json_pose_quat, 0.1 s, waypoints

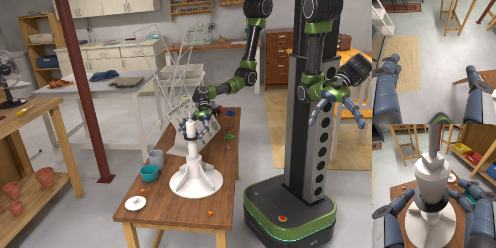R 646 59 269, 76 43 -48, 55 -83 12, 76, tips 0 -48 145, 12 54 146, -12 36 149. L 318 552 422, 53 57 -63, 71 -70 -4, 126, tips 0 75 145, 12 -74 147, -12 -74 147. Base. Camera 1074 1183 852, -31 -86 -41, -92 38 -10
{"right": {"position": [0.646, 0.059, 0.269], "rotation": [0.095, -0.814, -0.279, -0.500], "gripper": 0.076, "thumb": [0.000, -0.048, 0.145], "index": [0.012, 0.054, 0.146], "middle": [-0.012, 0.036, 0.149]}, "left": {"position": [0.318, 0.552, 0.422], "rotation": [0.182, -0.837, -0.341, -0.388], "gripper": 0.126, "thumb": [0.000, 0.075, 0.145], "index": [0.012, -0.074, 0.147], "middle": [-0.012, -0.074, 0.147]}, "base": [0.000, 0.000, 0.000]}

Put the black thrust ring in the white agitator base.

{"right": {"position": [0.646, 0.059, 0.174], "rotation": [0.096, -0.812, -0.275, -0.505], "gripper": 0.061, "thumb": [0.000, -0.037, 0.145], "index": [0.012, 0.054, 0.147], "middle": [-0.012, 0.016, 0.145]}, "left": {"rotation": [0.180, -0.839, -0.339, -0.386]}}
